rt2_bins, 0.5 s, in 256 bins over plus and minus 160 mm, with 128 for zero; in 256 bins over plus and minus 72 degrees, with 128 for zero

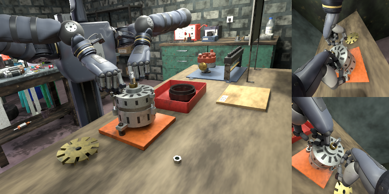R 498 -110 144, 0 -1 -100, 92 39 -1, 5, tips 19 33 106, 18 62 108, 6 44 66, -10 41 58, -22 41 52. L 462 16 144, -1 0 -100, -60 80 0, 6, tips 18 -32 107, 18 -62 108, 7 -44 74, -10 -41 65, -22 -39 59. Camera 1002 -344 345, -75 55 -37, 62 78 -9

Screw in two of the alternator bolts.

0 129 130 128 128 128 202 242 127 128 129 128 128 128 128 128 133 128 127 133 128 127 133 126 129 128 128 128 202 241 128 128 128 128 128 128 128 128 128 128 128 129 128 128 128
